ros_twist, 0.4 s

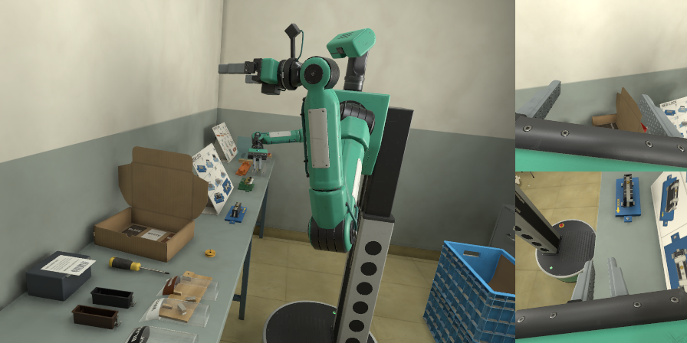R 442 -403 165, -15 73 -67, 98 20 0, 19. L 404 508 641, 93 -36 -7, -37 -92 -12, 110. Base. Camera 242 1293 623, 11 -96 -27, -99 -14 9

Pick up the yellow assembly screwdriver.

right_twist: {linear: {x: 0.002, y: -0.004, z: -0.003}, angular: {x: 0.00, y: 0.00, z: 0.00}}
right_gripper: {position: 0.019}
left_twist: {linear: {x: 0.003, y: -0.007, z: 0.002}, angular: {x: 0.00, y: 0.00, z: 0.00}}
left_gripper: {position: 0.110}
cmd_vel: {linear: {x: 0.000, y: 0.000}, angular: {z: 0.000}}
